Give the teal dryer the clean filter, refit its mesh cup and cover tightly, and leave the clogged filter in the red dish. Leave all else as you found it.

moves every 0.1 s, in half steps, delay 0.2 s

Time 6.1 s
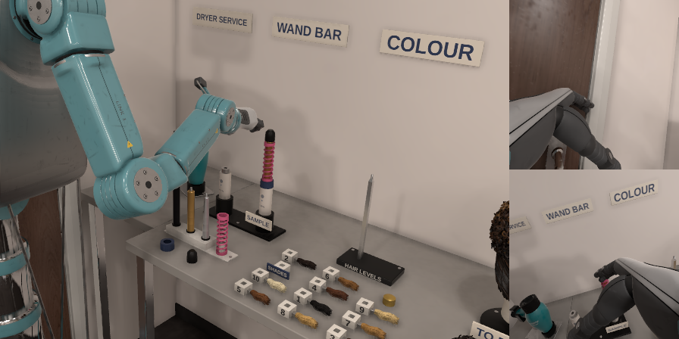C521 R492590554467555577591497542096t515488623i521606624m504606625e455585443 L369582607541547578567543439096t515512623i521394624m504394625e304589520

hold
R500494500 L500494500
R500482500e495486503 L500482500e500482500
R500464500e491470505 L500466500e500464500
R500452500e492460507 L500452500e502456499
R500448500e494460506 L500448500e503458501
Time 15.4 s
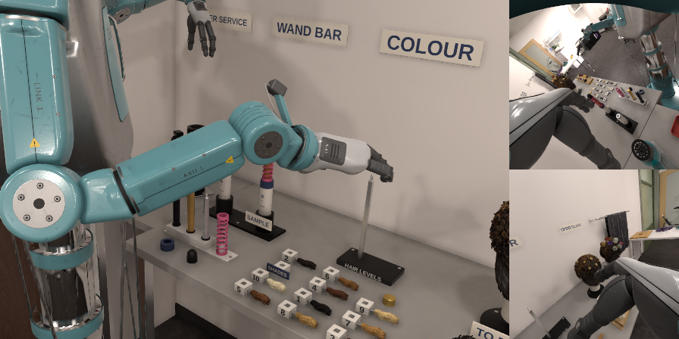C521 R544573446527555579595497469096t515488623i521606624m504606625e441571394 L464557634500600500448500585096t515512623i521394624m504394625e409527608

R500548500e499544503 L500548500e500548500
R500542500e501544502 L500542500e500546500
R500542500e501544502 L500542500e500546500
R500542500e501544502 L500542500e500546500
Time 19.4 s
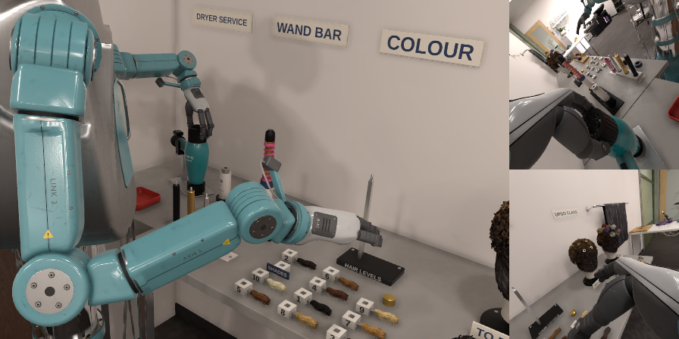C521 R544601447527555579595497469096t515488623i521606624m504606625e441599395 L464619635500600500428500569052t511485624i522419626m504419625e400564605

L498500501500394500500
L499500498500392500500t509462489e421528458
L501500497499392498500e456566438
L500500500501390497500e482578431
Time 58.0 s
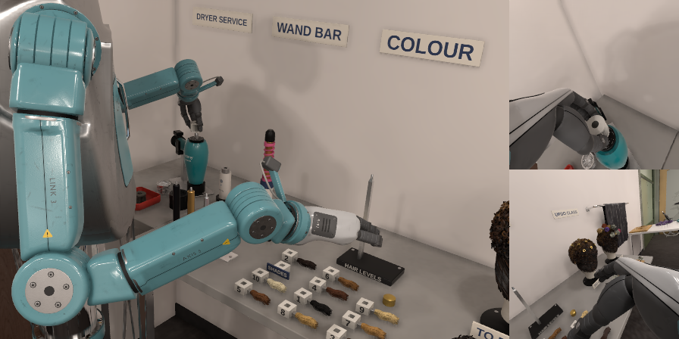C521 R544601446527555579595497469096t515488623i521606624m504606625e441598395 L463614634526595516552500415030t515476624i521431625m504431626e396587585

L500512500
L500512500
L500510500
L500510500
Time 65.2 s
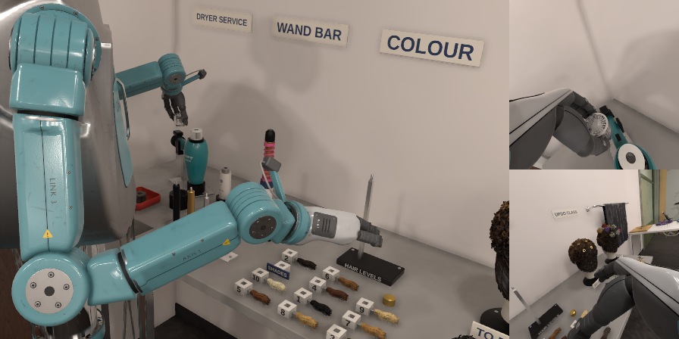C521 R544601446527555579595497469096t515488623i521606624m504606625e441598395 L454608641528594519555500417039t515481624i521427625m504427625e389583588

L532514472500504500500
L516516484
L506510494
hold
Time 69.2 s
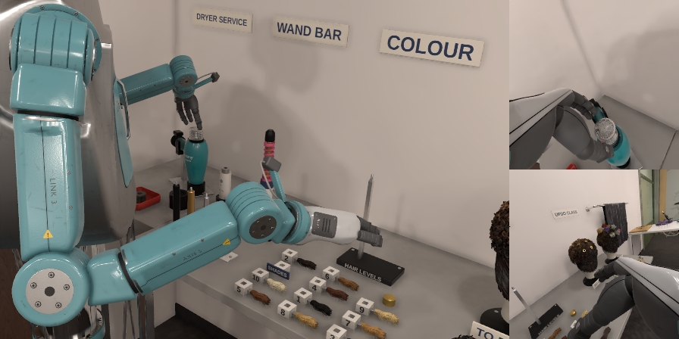C521 R544601446527555579595497469096t515488623i521606624m504606625e441598395 L461610631529595516550499413066t515494624i522412626m504413626e391585586

L479556426493518516500
L483576436494518517500i499500500
L488590449494518517500e481508481
L491596461493518516500e487506487
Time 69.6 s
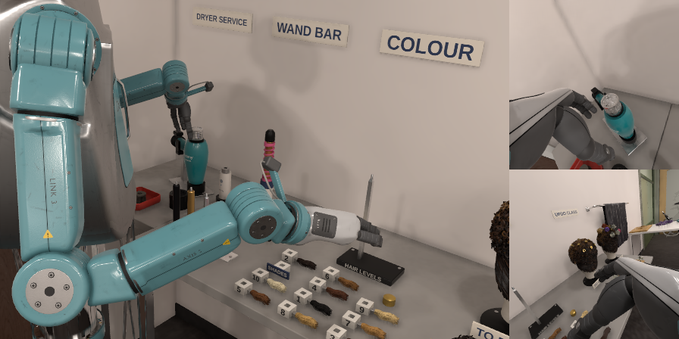C521 R544601446527555579595497469096t515488623i521606624m504606625e441598395 L456615616520597510540501408069t515495624i522411626m504412626e386586583

L495596475493518516500e496508486
L497594483493516516500e503510486
L499578491496514512500e508508490
L500558496496510509500e509506495
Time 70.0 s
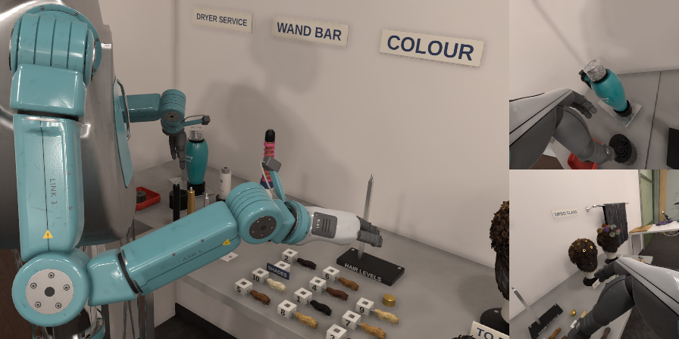C521 R544601446527555579595497469096t515488623i521606624m504606625e441598395 L454637607507600503526501403069t515495624i521411626m504412626e384589579

L501540497497506507500
L502530499498504504500
L500516500
L498504501500502500500
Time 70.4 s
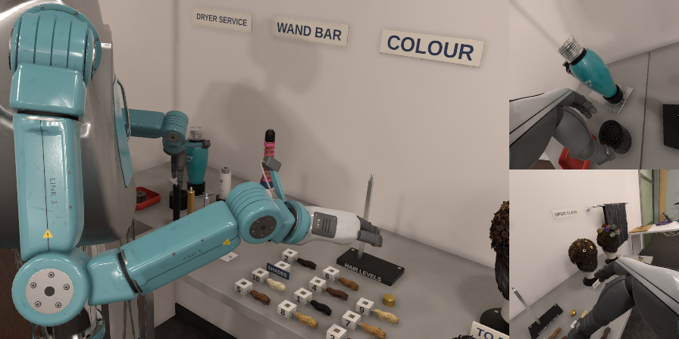C521 R544601446527555579595497469096t515488623i521606624m504606625e441598395 L453648605501600500520500402069t515495624i521411626m504412626e385590578

hold
hold
hold
Le500508488
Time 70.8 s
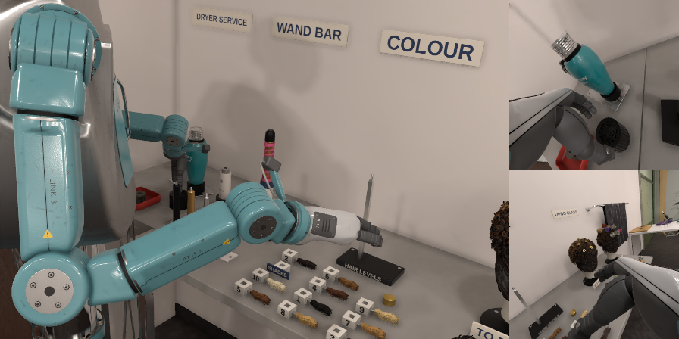C521 R544601446527555579595497469096t515488623i521606624m504606625e441598395 L453650605500600500518500402069t515495624i521411626m504412626e385590577

L502500499e500520465
Le503528447
L500500500e503530440
Le507530438
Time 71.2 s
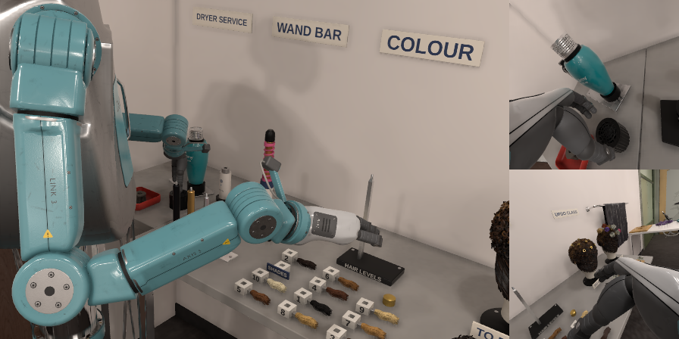C521 R544601446527555579595497469096t515488623i521606624m504606625e441598395 L454650605500600500518500402069t515495624i521411626m504412626e385593571

Le511526440
hold
L500500500
hold
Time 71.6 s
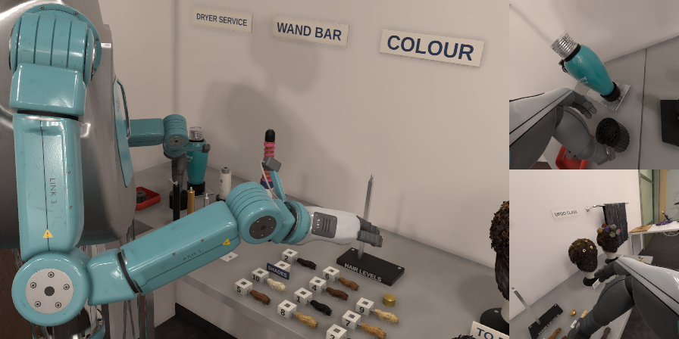C521 R544601446527555579595497469096t515488623i521606624m504606625e441598395 L453650605500600500518500402069t515495624i521411626m504412626e387598560

hold
L500508500
L500518500
L500530500
L500538500
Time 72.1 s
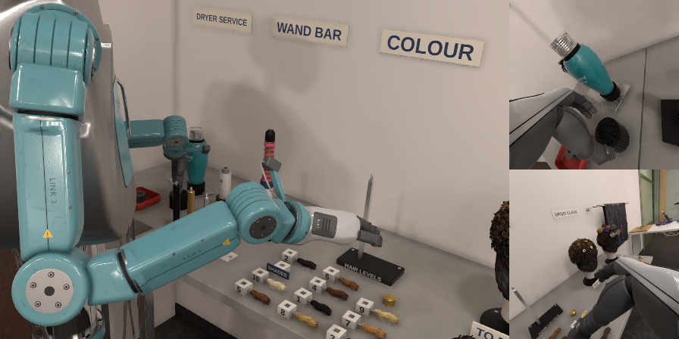C521 R544601446527555579595497469096t515488623i521606624m504606625e441598395 L453651605500600500518500402069t515495624i521411626m504412626e387598560

L500540500
L500536500
L500528500
L500518500
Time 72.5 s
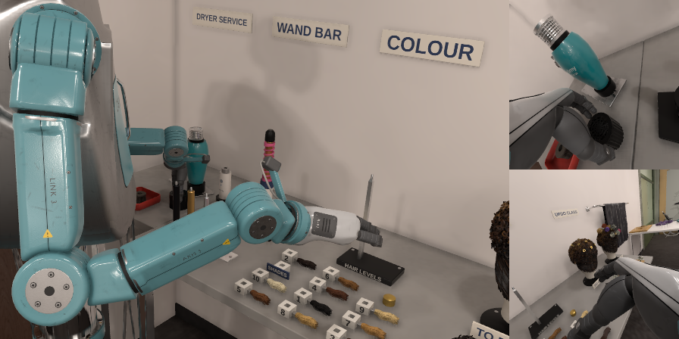C521 R544601446527555579595497469096t515488623i521606624m504606625e441598395 L453659606500600500518500402069t515495624i521411626m504412626e388599559

L500510500
hold
hold
hold
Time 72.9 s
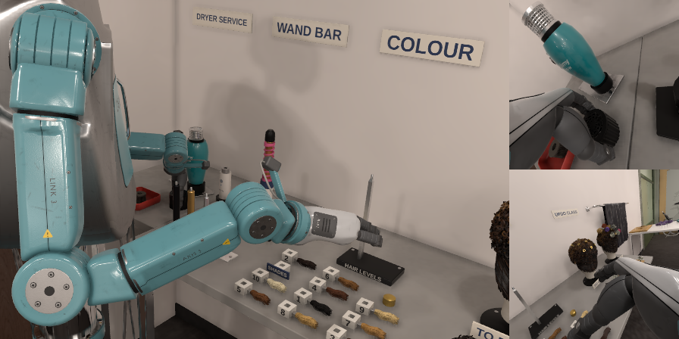C521 R544601446527555579595497469096t515488623i521606624m504606625e441598395 L453663606500600500518500402069t515495624i521411626m504412626e389599558

L499500498t500495500i500504500m500506500
Lt500489500i500510500m500511500
L501500497t500488500i500511500m500512500
L502498499500498500500t500490500i500511500m500506500
L500488500500494500500t500495499i500503499m500502499
L498476501500488500500t501479497i500511498m500506498
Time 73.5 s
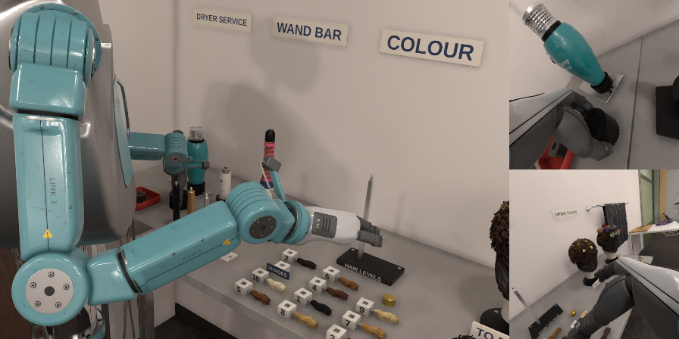C521 R544601446527555579595497469096t515488623i521606624m504606625e441598395 L453663605500600500518500402054t515488625i521419626m504421626e389600558

L499458503500482500500t503465492i500520496m500511497
L499440503500476500500t503462490i499523495m500512496
L497422507500472500500t503461489i499526495m501515496
L491410512500468500500
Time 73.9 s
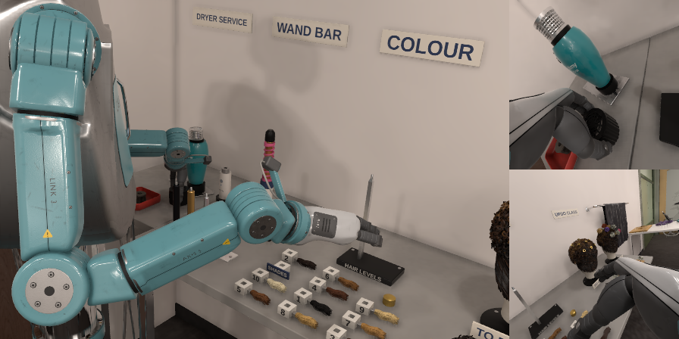C521 R544601446527555579595497469096t515488623i521606624m504606625e441598395 L453656606500600500528500404051t515486624i521419625m504421625e391600557

L488402519499464503500
L487402524499464503500
L489404532500464500500e578508482
L487406540500464500500t503463490i499525495e619510442
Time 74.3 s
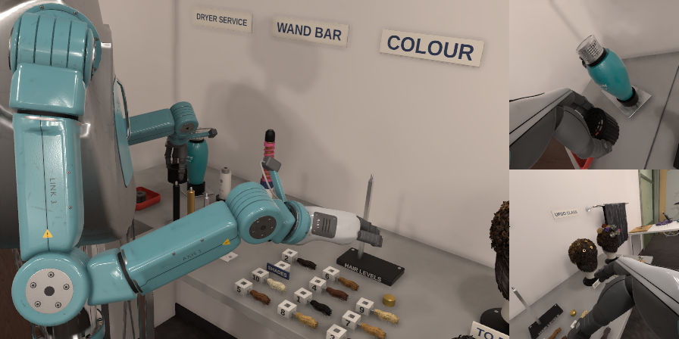C521 R544601446527555579595497469096t515488623i521606624m504606625e441598395 L451639608501600500548500412051t515486624i521420625m504421625e396601558

L489412544499464503500e641496448
L493418551499464503500t503465491i499524495m500514497e639474482
L504426558501464502500t503466491i499523495e627458517
L519434563501466502500m500513497e611444538
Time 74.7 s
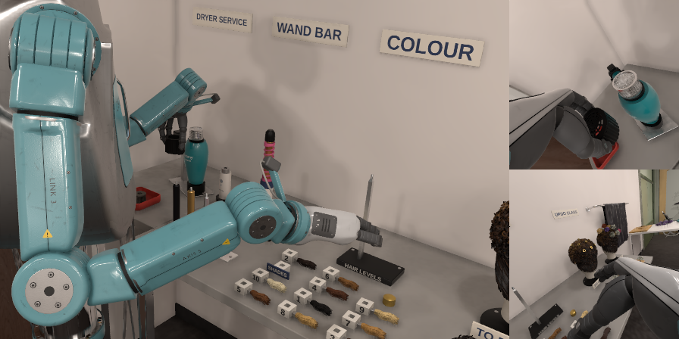C521 R544601446527555579595497469096t515488623i521606624m504606625e441598395 L449617617501600500572499430051t515486625i521420625m504421625e425599552

L539452561502468503500t502467492i500522496m501513497e602434542
L553470554501470502500e592430536
L556490539501476502500e569440529
L550504526503480501500
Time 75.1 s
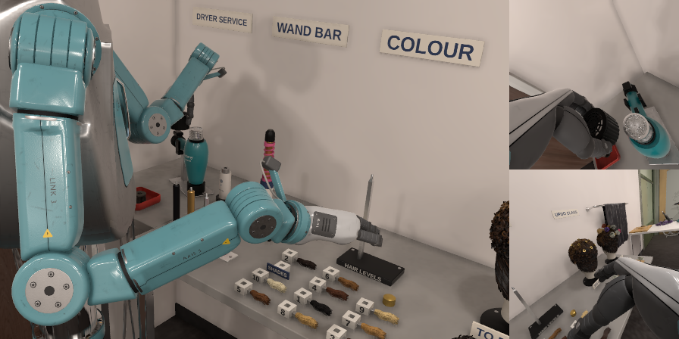C521 R544601446527555579595497469096t515488623i521606624m504606625e441598395 L452606628501600499585499448051t515486625i521420625m503422625e442590558

L533512513503486501500
L517514506502492499500
L507508503
Lt502468492i499521496m500512497
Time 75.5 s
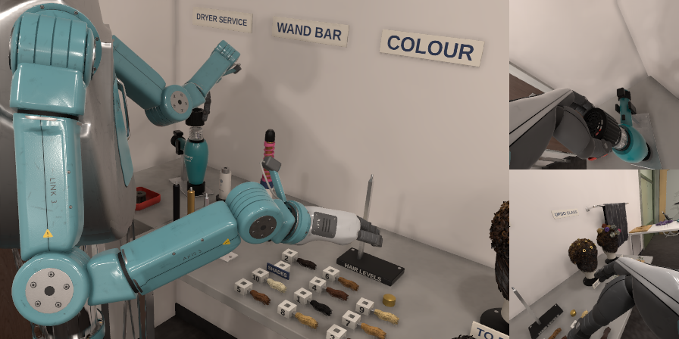C521 R544601446527555579595497469096t515488623i521606624m504606625e441598395 L462606634500600500593500463051t515486625i522420625m504422625e453580563

L500500500
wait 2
L499502498t502467492m501513497
L498506497499500498500
L498510497
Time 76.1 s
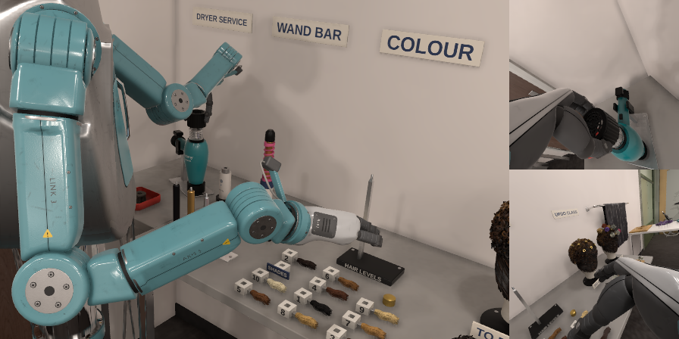C521 R544601446527555579595497469096t515488623i521606624m504606625e441598395 L463607635500600500593500463051t515486624i522420625m504422625e453580563

L499510498
L500510500
L500510500
L500510500
